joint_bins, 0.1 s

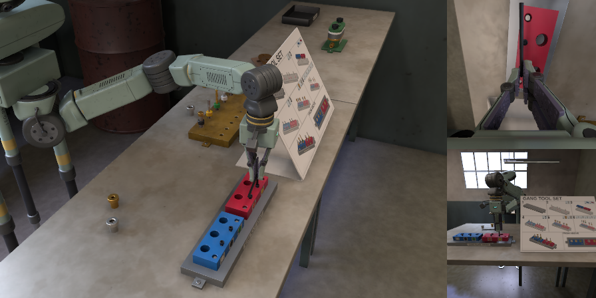R joints -41 109 85 66 75 102 57, 831 70 97, 0 0 -100, -99 -11 0, 4. Torso joints 571. Base. Camera 1118 -765 767, -34 75 -56, 91 41 -1

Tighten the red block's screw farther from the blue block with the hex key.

129 130 131 126 125 126 85 0 128 128 128 128
